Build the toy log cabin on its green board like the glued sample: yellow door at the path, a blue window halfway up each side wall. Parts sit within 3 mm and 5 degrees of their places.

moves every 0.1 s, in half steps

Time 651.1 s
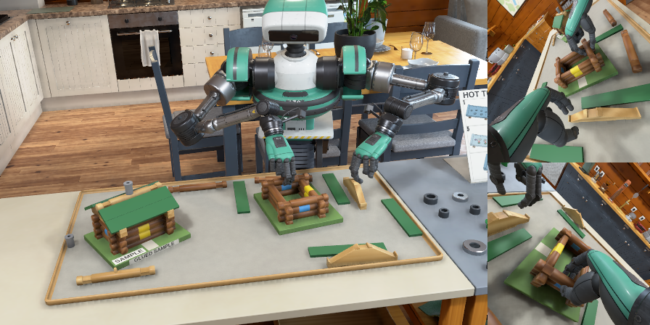C525 R525679605501600499530499405016t515530624i524561625m506562625r490543556l478542551e445659667 L583677599501600500585499552032t515477624i523430625m506430625r490460566l479461560e660634671

Rt500499500i500502500m500502500 L500496500
R500498502t500498500i500502500m500502500 L500482500
R500492500t500498500i500503500m500503500 L494466503500498500500
R498474500t500494500i500507500m500506500r500499502l500499501 L476460516500488500500e499484496
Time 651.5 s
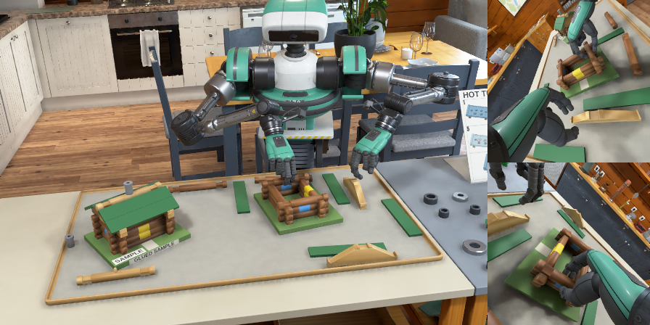C525 R525678605501600499530499405022t515528624i524564625m506565625r490543556l478542551e445659666 L582672599501600500584499553032t515477624i523430625m506430625r490460566l479461560e660634671

R492460503500502500500t500495500r500497503l501497503 L456462529500478500500t500499500i500501500
R473450510r500498506l500499504 L439472540500470500500t501496499m500502499r500500499l500500499
R446450517500504500500t500499500r500499504l501499503 L428482546500464500500t500499500m500501500r499500500
R419460523500506500500r500500503l500501504 L423490549500462500500t500497500m500502500r500500499
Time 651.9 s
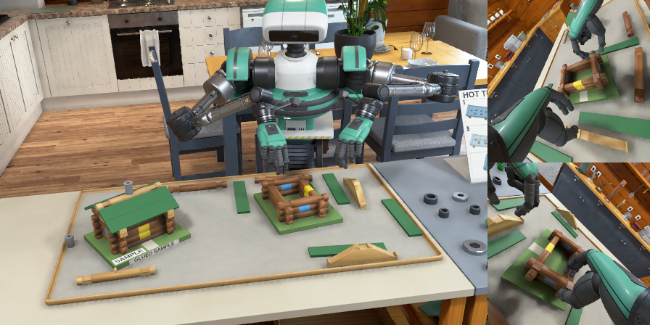C525 R520669607501600499528499404031t515524624i524570625m506569625r490541561l478540555e442656667 L571668606501600501573499569029t515475624i523431625m506431625r490460566l479461559e659632668

R401474530500506500500r500500502l501499504 L421490549498462500500t500501501m500499501r500500501
R394494533502506500500r500500502l501499504 L421494551500462500500l500500501
R392508533502506500500r500500502 L423496551500460502500t500502500m500499500
R394520531500506500500r500500502e429470604 L423502549500460502500e428498428
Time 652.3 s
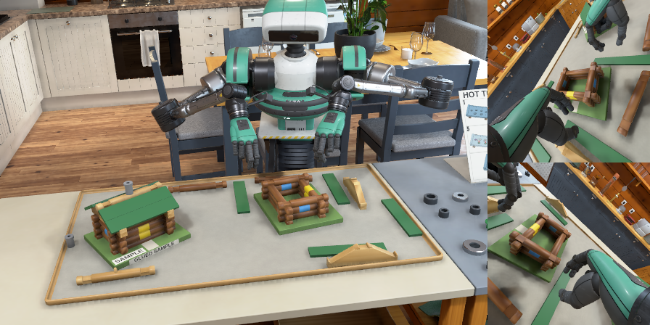C525 R498667614501600499524499403031t515524624i524570625m506569625r490540563l479539559e427652683 L555666616501600500551499586030t515475625i523431625m506430626r490460566l478461560e650632656

R396528533500506502500r500500502e434456612 L423506549500460500500e413496425
R398534532502506502500r500500502 L423514549500462500500e399500427
R398538532502508500500 L423526549500462500500
R399540530500508500500 L424546546500462500500
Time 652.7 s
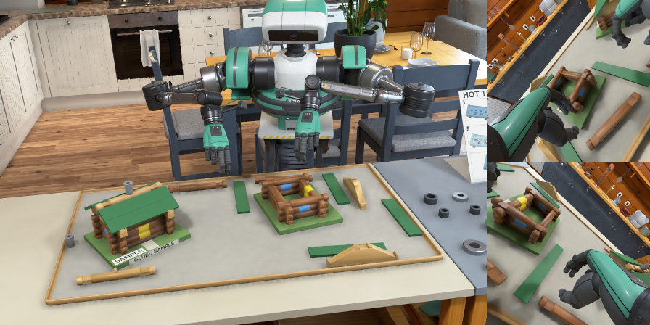C525 R475675621501600499519499402031t515524624i524570625m506569625r490540566l479539559e415641706 L537670627501600500522500598031t515476624i523431625m506430625r490460567l478461560e630633641

R401540530500506500500 L428560546500464500500e384526455
R413540528500506500500 L441566540500470500500e402510471
R427536524 L456562529500478500500e426490481
R452534516500504500500 L472550517500486502500e454482489
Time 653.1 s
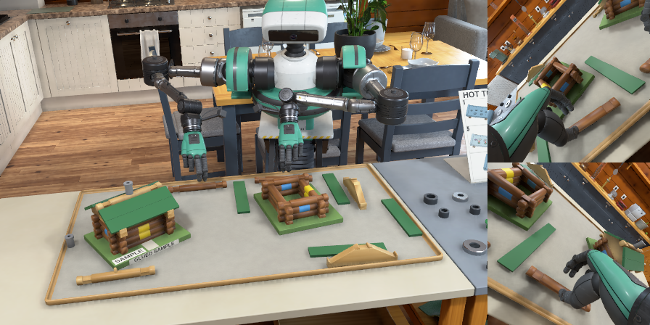C525 R458683626500600499516499401031t515524624i524570625m506569625r490540566l479539559e413623723 L526683635501600500503500600031t515476624i523431625m506430625r490460567l478461560e609635634

R473530508 L485540508500492502500e475494496
R490520504 L496522503
R496506501
hold
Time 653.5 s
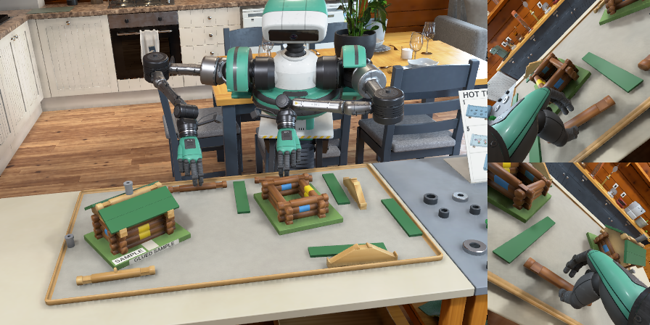C525 R456687626500600499515499401031t515524624i524570625m506569625r490540566l479539559e414620725 L525687635501600500500500600031t515476624i523431625m506430625r490460567l478461560e606634634

hold
R500510498 L498512500
R499522496500498502500 L496526501502502498500
R500528498 L498530500
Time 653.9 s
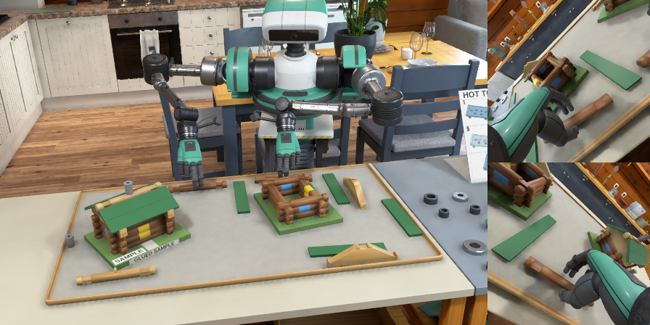C525 R456690626500600499515499401031t515524624i524570625m506569625r490540566l479539559e414622724 L524691635501600501501499600031t515476624i523431625m506430625r490460567l478461560e606636634

R500522498t500503500i500497500m500498500 L500522500t500497500i500501500m500503500
R500514500t500505500i500495500m500495500 L502514500t500495500i500503500m500505500
R502508502t500505500i500495500 L500508500
Rt500505500i500495500m500495500 L500504500t500496500i500503500m500505500
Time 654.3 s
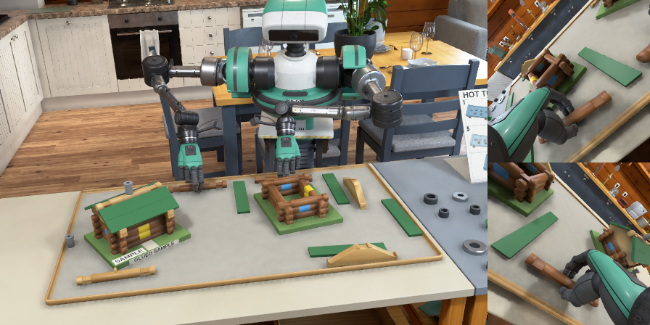C525 R456693626500600499515499401022t515528624i524565625m506565625r490540566l479539559e413623723 L524694635501600501501499600023t515472624i523433625m506435625r490460567l478461560e605637634

R500502500t500505500i500495500m500495500 Lt500496500i500504500m500505500
Ri500495500m500495500 Lt500496500m500505500
Rt500499500i500494500m500495500 Lt500496500i500504500m500501500
Rt501505498i499498499m500498499 Lt500501500i500504500
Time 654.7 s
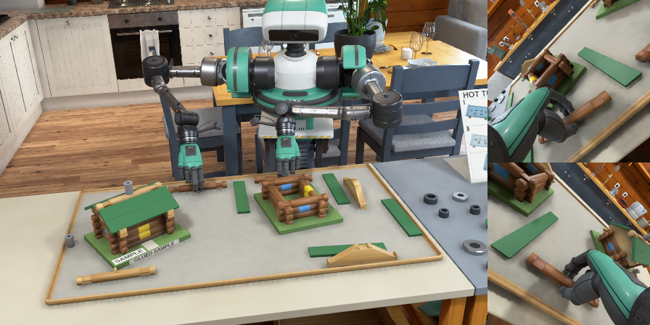C525 R456693626500600499515499401017t515528625i524561626m506561626r490540566l479539559e413623723 L524694635501600501501499600018t515470625i523437625m507437626r490460567l478461560e605637634

Rt501513496i499495498m500496498r500500498l500501498 Lm500500499
R500496500t502521493i498494497m500494496r500500497l501500497 L500496500t500495499i500501500m500504499r500500499l501500499
R500492500i499492497 L500490500t501486496i500503499m499507498r500500497l501500498
R500492500i498491497m499492496r500500497l501500497 L502476500t502479494i499505498m499509497l501500497
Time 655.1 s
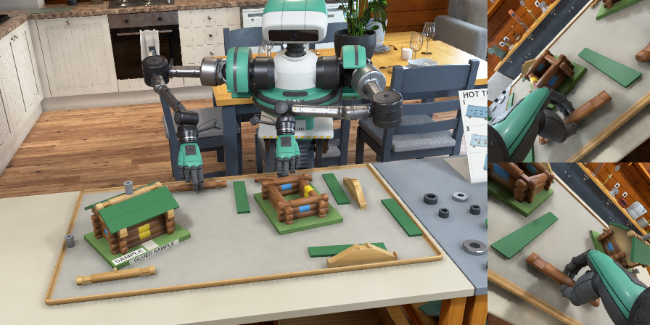C525 R455692626500600499515499401015t515532624i524562625m507562625r490540563l479539557e413623723 L524692635501600501501499600016t515469624i524438625m506438626r490460565l479461559e605637634

Rr500500497 L502462500500502500500i499507497m499510496r500500497
Rl500500498 L505444491500508500500i499508497r500500497l501500497e516468498
Rr500500497l500500498 L507434481500516500500i499509497m500511495r500500497e531460501
L511434470500526500500t501482494r500500497l501500498e548462507
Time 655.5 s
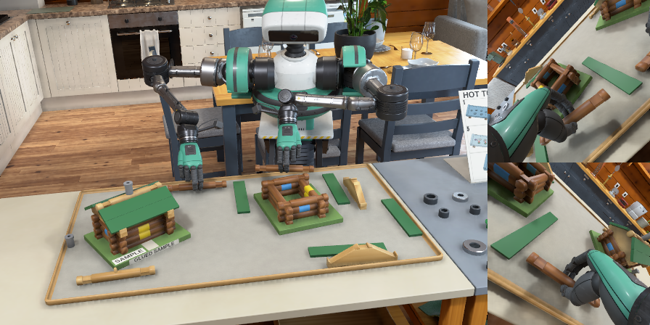C525 R455692626500600499516499401015t515532624i523562625m506562625r490540560l479539554e413623723 L525681632501600501509499600015t515468624i524438625m506438625r490460562l480461555e609632634

Rt502517495r500501497l500501498 L514438461500532500500r500500497l500500498e559466513
L518444459500536500500
L518448457500536502500r500499497l500500498
Rr500501498l500501499 L518460457502536502500
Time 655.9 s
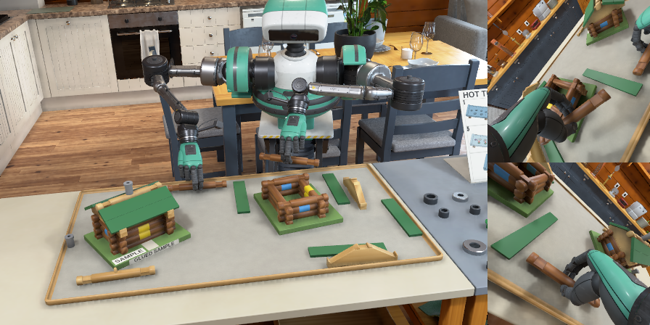C525 R455692626500600499515499401015t515532624i523562625m506562625r490541558l479540552e413623723 L529670624501600501534499594015t515468624i524438625m507438625r490460559l479461553e621626637

L518468457502538500500
L518480457500538500500r499499498l500499499
Rt501517495r499502499l500501499 L518490457500536500500
L518498457500536502500
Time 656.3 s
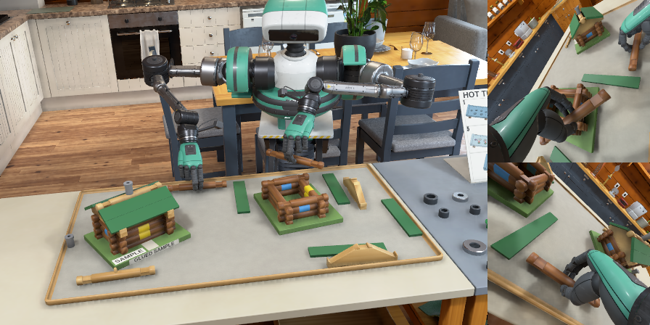C525 R456692626500600499515499401015t515532624i523562625m506562625r490542556l478542551e413623723 L532666615502600501557498582015t515468624i524438625m507438625r490459557l479460552e630626641

L518500459500536502500
L518502459500536500500r500498499l500499499
L518502457500536500500
L516504457500538500500
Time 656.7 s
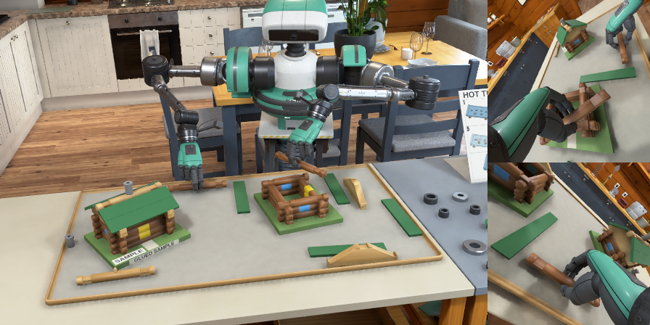C525 R456692626500600499515499401015t514532624i523562625m506562625r490543556l478542551e413623723 L535667607502600502575498566015t515468624i524438625m507438625r490457556l478459551e635628644

L518504457500538502500e507504503
L518506457500536502500
L518508457500536500500
L514510463498532500500
